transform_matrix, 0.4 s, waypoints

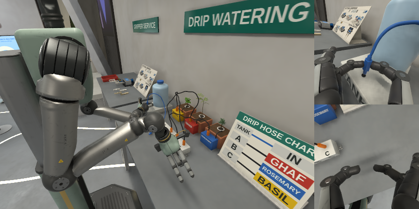R 399 -331 937, 43 -14 -89, -29 -96 0, 28, tips 0 -23 129, 23 103 129, 0 22 131, -23 101 131. L 534 358 879, 68 73 -7, 73 -67 13, 10, tips 0 16 128, 23 -78 145, 0 -12 129, -23 -88 141. Base. Camera 115 -714 1452, 38 80 -46, 90 -44 -3
right matrix: 0.854 -0.292 0.431 0.399 -0.259 -0.956 -0.136 -0.331 0.452 0.004 -0.892 0.937; gripper: 0.028; thumb: 0.000 -0.023 0.129; index: 0.023 0.103 0.129; middle: 0.000 0.022 0.131; ring: -0.023 0.101 0.131
left matrix: -0.049 0.730 0.682 0.534 0.144 -0.670 0.728 0.358 0.988 0.134 -0.072 0.879; gripper: 0.010; thumb: 0.000 0.016 0.128; index: 0.023 -0.078 0.145; middle: 0.000 -0.012 0.129; ring: -0.023 -0.088 0.141
base: 0.000 0.000 0.000

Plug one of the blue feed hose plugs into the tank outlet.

right matrix: 0.848 -0.291 0.443 0.399 -0.255 -0.957 -0.140 -0.331 0.464 0.005 -0.886 0.937; gripper: 0.029; thumb: 0.000 -0.024 0.129; middle: 0.000 0.023 0.130; ring: -0.023 0.104 0.128
left matrix: -0.072 0.726 0.684 0.537 0.153 -0.670 0.727 0.361 0.986 0.157 -0.063 0.867; gripper: 0.000; thumb: 0.000 0.004 0.120; middle: 0.000 0.006 0.119
